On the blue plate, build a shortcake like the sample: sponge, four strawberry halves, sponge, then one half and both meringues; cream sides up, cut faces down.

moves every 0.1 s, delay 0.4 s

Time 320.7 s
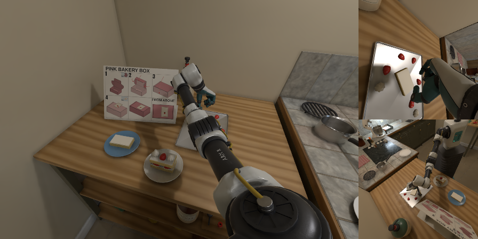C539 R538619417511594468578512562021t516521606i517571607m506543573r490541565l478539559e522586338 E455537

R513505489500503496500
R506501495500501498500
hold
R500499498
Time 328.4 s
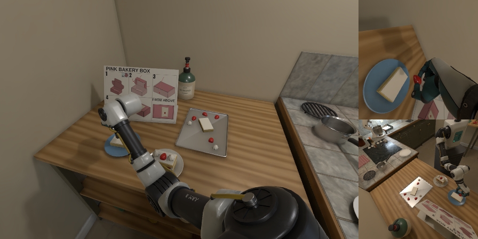C539 R429621381499590543400496505010t517527606i518561608m506544569r490541562l479540556e491615304 E455537

R499510505500498500500
R497522511500497500500
R498529511500497500500
R499526508500498501500
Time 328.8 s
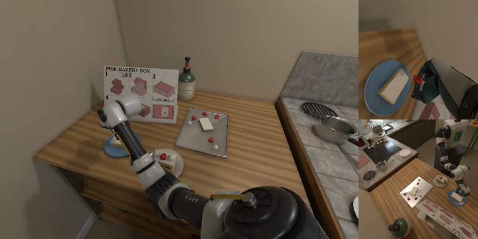C539 R429621380498590543400497503010t517527606i518561608m506544569r490541562l479540556e491615304 E455537

R500522503
R499517500
R499512499501499500500
R500509498
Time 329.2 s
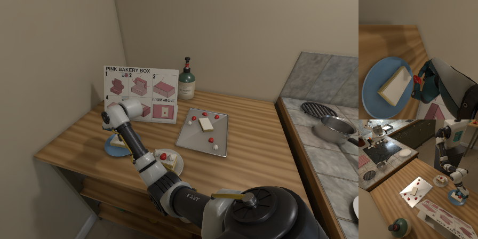C539 R428629384497590542400497500010t517527606i518561608m506544569r490541562l479540556e493616305 E455537

hold
hold
R500498499
hold
